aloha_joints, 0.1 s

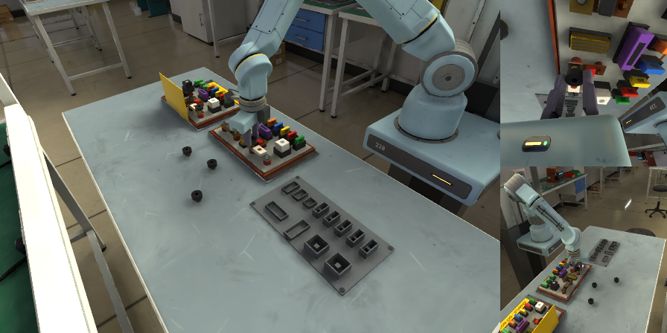R joints 59 46 44 107 -59 53 -116, 495 -238 68, 0 0 -100, -93 -36 0, 26. Torso joints 490. Base. Camera 871 320 533, -41 -64 -65, -81 58 -6
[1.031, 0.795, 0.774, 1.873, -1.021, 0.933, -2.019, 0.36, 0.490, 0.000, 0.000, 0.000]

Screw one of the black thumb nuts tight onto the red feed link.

[1.009, 0.783, 0.743, 1.877, -0.991, 0.912, -1.870, 0.01, 0.490, 0.000, 0.000, 0.000]
